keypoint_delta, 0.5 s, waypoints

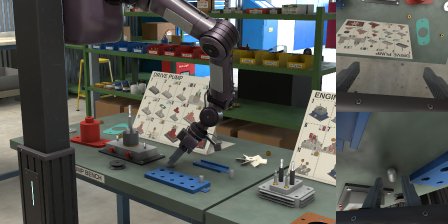R 10 546 1574, -64 77 10, -15 0 -99, 31. L -44 24 1960, 0 100 0, -74 0 68, 110. Base. Camera 574, 0 23 97, 100 1 0

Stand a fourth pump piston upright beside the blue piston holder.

R499513501497499478504499519 L500500500500500500500500500 B500500500
